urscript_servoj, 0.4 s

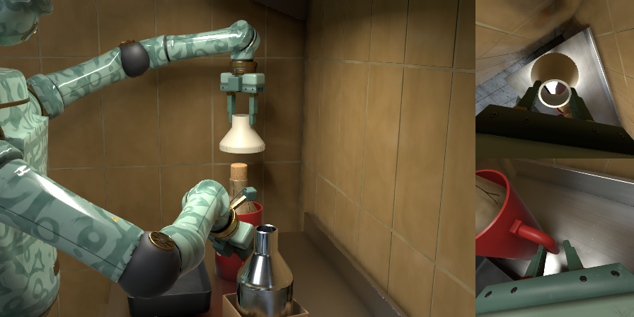R joints 64 18 -77 93 -164 69 20, 550 39 83, 53 41 -74, 61 -79 0, 34. L joints 121 32 -110 51 152 -122 103, 593 333 345, 0 0 -100, 71 -71 0, 53. Torso joints 362. Base. Camera 303 -997 534, 20 96 -21, 98 -20 1
servoj([1.1117, 0.3129, -1.3391, 1.6224, -2.8687, 1.2043, 0.3499]) # right
rq_move(175) # right
servoj([2.1136, 0.5658, -1.9280, 0.8915, 2.6561, -2.1250, 1.8025]) # left
rq_move(132) # left
set_torso([0.362])
set_base([0.000, 0.000, 0.0000])

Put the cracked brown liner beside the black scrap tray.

servoj([1.3340, 0.3944, -1.5041, 1.8951, -2.8677, 1.3391, 0.5996]) # right
rq_move(70) # right
servoj([2.1113, 0.5678, -1.9275, 0.8925, 2.6538, -2.1226, 1.8003]) # left
rq_move(155) # left
set_torso([0.363])
set_base([0.000, 0.000, 0.0001])
